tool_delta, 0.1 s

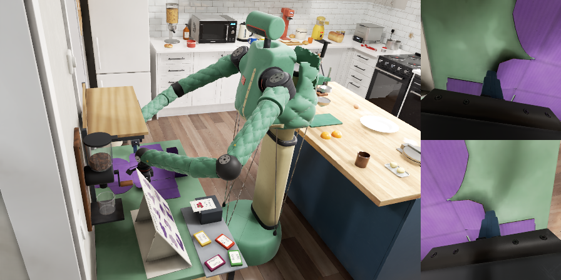R -405 1171 1781, 0 100 1, -32 -1 95, 0. L -282 1169 1430, 1 100 0, -32 0 95, 0. Base. Camera 1194, 3 51 86, 100 -6 0

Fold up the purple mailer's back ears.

R499483476500500500500 L500517476500500500501 B500500500
